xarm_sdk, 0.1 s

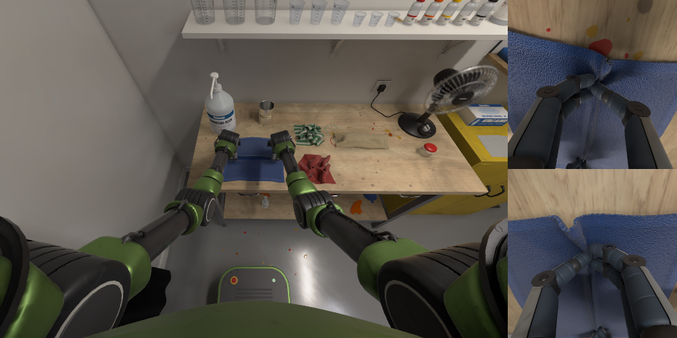R 705 -112 920, 0 0 -100, -100 0 0, 0, tips 0 -10 145, 12 3 146, -12 3 146. L 709 107 920, 0 0 -100, 100 4 0, 0, tips 0 7 145, 12 -6 146, -12 -5 147. Base. Head 0 58. Camera 103 0 1770, 53 0 -85, 0 -100 0
right.set_servo_cartesian([704.6, -111.6, 919.9, -180.0, 0.1, -90.0])
right.set_gripper_position(0)
right.move_thumb(0.0, -10.3, 145.5)
right.move_index(11.5, 3.4, 146.3)
right.move_middle(-11.5, 2.8, 146.0)
left.set_servo_cartesian([709.2, 107.2, 919.8, 179.9, 0.1, 92.1])
left.set_gripper_position(0)
left.move_thumb(0.0, 6.6, 144.7)
left.move_index(11.5, -5.6, 146.5)
left.move_middle(-11.5, -5.3, 146.5)
base.move(0.0, 0.0, 0.0)
head.move(0.0, 58.0)

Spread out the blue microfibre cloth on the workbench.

right.set_servo_cartesian([704.2, -112.6, 927.5, -180.2, 0.0, -90.0])
right.move_thumb(0.0, 22.8, 124.1)
right.move_index(11.5, -20.7, 132.0)
right.move_middle(-11.5, -21.2, 131.9)
left.set_servo_cartesian([707.9, 108.2, 926.4, 180.1, -0.1, 92.1])
left.move_thumb(0.0, -24.5, 123.9)
left.move_index(11.5, 19.6, 131.9)
left.move_middle(-11.5, 20.0, 132.2)
